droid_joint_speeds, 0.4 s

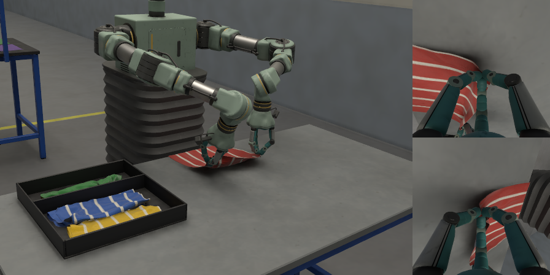R joints 87 9 -111 47 -100 116 27, 536 -106 53, -45 1 -89, -77 51 39, 3, tips 0 -9 146, 7 4 146, -9 5 146. L joints 87 21 -101 84 -119 93 76, 547 93 49, 0 0 -100, 75 66 0, 0, tips 0 10 146, 4 -4 146, -5 -2 142. Torso joints 395. Base. Camera 1668 -1005 655, -74 58 -34, 60 80 4

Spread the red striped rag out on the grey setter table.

[-0.03, -0.09, -0.04, -0.22, -0.01, 0.03, -0.14, 0.79, 0.000, 0.000, 0.000, 0.000, 0.000, 0.000, 0.000, 0.000, 0.000, -0.02, -0.04, 0.00, -0.14, 0.02, -0.02, -0.09, 0.83, 0.000, 0.000, 0.000, 0.000, 0.000, 0.000, 0.000, 0.000, 0.000, 0.000, 0.000, 0.000, 0.000]
